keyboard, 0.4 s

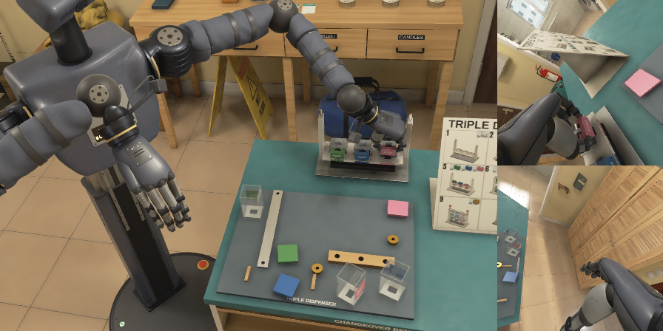R -234 678 624, 0 100 0, 64 0 -77, 96, tips 15 -12 123, 21 106 124, 4 106 125, -13 107 122, -28 104 102. L 277 1009 1059, 6 97 24, -97 0 24, 21, tips 15 -22 124, 16 -71 125, 6 -45 63, -10 -43 56, -22 -42 51. Base. Camera 1123, -8 70 71, 99 12 0

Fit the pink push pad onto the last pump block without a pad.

L> d2 f1 w1 q1 x15 thumb 0 -7 -2 index 1 6 -3
